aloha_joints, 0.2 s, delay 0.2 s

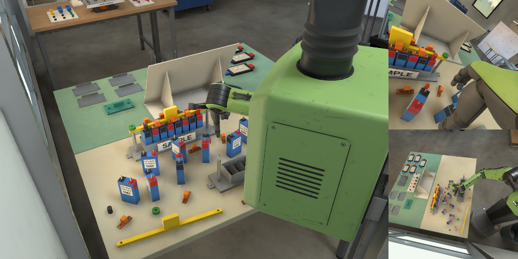R joints -7 42 109 -93 79, 398 -464 167, 0 -9 -100, 33 -94 8, 74, tips 15 3 125, 24 91 126, 6 91 125, -10 40 66. Torso joints 871. Base. Camera 10 424 879, 38 -70 -60, -89 -45 -4
[-0.124, 0.730, 1.908, -1.617, 1.382, 0.77, 0.015, 0.003, 0.125, 0.024, 0.091, 0.126, 0.006, 0.091, 0.125, -0.010, 0.040, 0.066, 0.871, 0.000, 0.000, 0.000]

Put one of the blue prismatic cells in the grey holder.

[-0.124, 0.730, 1.908, -1.617, 1.382, 0.78, 0.015, 0.002, 0.125, 0.024, 0.092, 0.126, 0.007, 0.092, 0.125, -0.010, 0.040, 0.067, 0.871, -0.001, 0.000, 0.238]
